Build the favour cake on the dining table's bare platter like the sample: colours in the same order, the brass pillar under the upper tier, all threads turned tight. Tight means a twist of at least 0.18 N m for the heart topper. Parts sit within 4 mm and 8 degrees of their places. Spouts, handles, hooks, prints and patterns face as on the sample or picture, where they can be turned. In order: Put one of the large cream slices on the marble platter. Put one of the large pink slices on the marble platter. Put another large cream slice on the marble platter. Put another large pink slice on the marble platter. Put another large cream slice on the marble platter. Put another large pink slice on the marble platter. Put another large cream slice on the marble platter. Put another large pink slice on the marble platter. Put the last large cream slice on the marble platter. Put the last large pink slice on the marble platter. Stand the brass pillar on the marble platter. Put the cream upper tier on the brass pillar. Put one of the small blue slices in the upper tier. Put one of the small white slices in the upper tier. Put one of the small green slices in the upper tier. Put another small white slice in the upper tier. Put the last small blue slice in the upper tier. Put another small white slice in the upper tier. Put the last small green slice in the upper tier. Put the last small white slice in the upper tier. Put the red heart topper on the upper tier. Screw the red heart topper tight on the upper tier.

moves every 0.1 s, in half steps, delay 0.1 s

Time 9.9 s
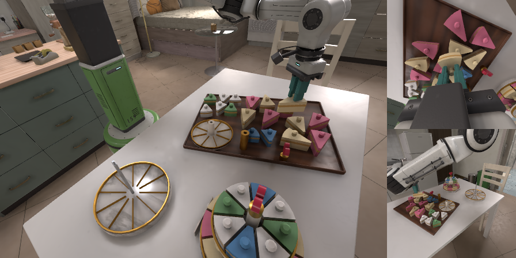C541 R569586376501600500516500401016e533525451

R407498441501528503500e501512477
R407498441500526500500e503512471
R407496441500526500500e503512466
R405496440500526500500e503510459
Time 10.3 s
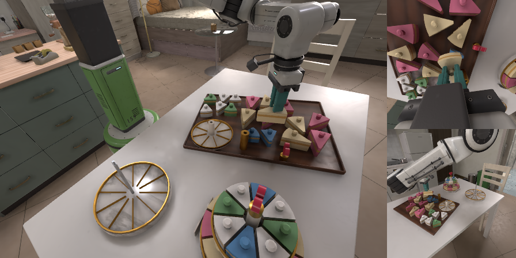C541 R549585364501600500496500400016e533528445

R407496441499526502500e505508453
R407498441499526502500e504508447
R407498441500526500500e502508442
R407496441500528500500e501508433
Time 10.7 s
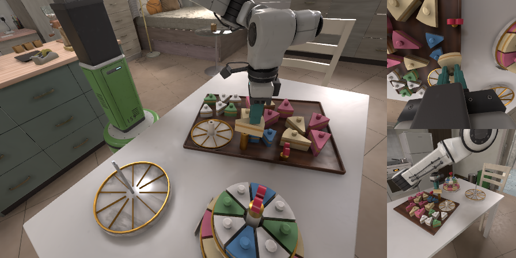C541 R532585353500600500480500402016e534529437

R409498442500528500500e500508431
R409498442500526500500e496506426
R407496441500526500500e492504421
R407496441499526502500e489502419
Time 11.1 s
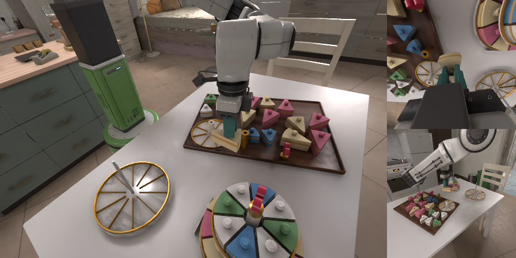C541 R512584340501600500461500408016e534530422

R407496441499526502500e484502415
R409496442500526500500e479500412
R407496441500526500500e476498410
R407498441499526502500e468498410
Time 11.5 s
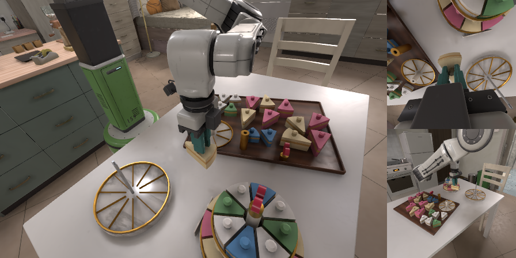C541 R493584328500600500444501417016e530531404

R407498441499526502500e463496411
R406496443500526500500e457494412
R409498442498528499500e453490411
R409504442498528499500e447492417
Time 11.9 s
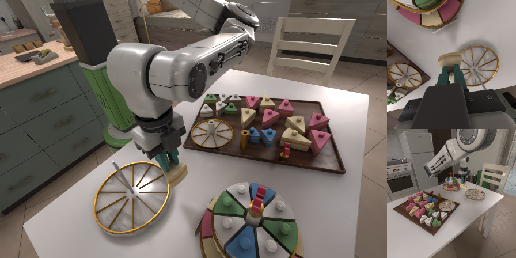C541 R472583315500600501429500430016e522530384

R412508444499526502500e441494423
R422520451499520502500e445498438
R440530463497516501500
R464530479498510499500
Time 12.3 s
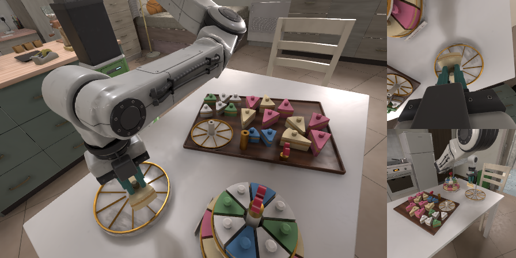C541 R455587304500600500418500443016e511528368

R484524492500504500500
R497514498
hold
hold
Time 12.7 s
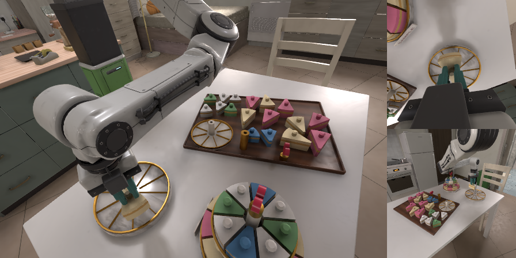C541 R452591302500600500416500446016e506530365

hold
hold
hold
R500498500
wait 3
R500512500500502500500
R498526499
R497538501
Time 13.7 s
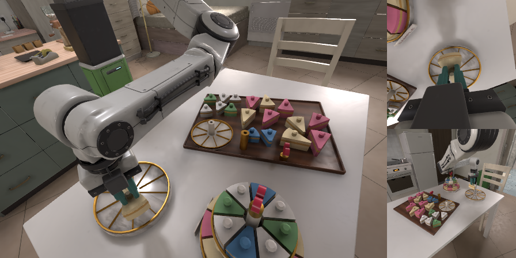C541 R452593302500600500415500447016e506531365

R500542500
R500538500
R500530500
R499520502
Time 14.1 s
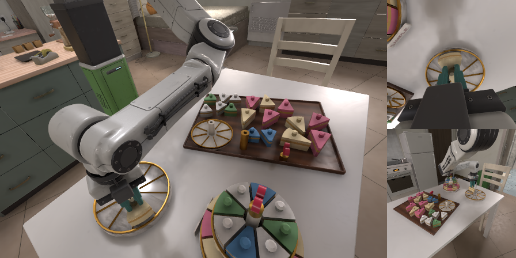C541 R452601302500600500415500447016e504534366

R500510500500500500510
hold
hold
hold
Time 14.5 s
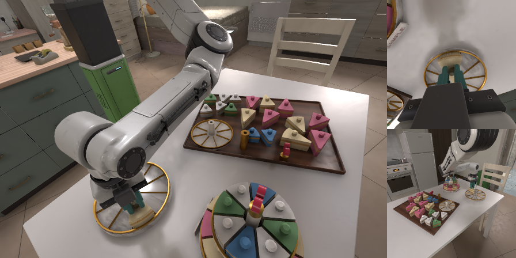C541 R452603302500600500415500447016e503535366

hold
hold
hold
hold
R500488500
